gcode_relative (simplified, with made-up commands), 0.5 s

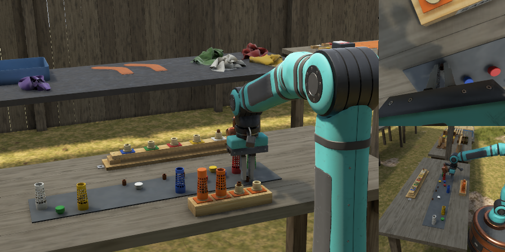R 602 -6 25, 0 0 -100, 1 100 0, 11. Camera -786 497 634, 93 -22 -30, -24 -97 -3

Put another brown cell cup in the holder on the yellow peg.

G91 G1 X29.2 Y7.5 Z68.0 A0.0 B0.0 C0.0 S9.0
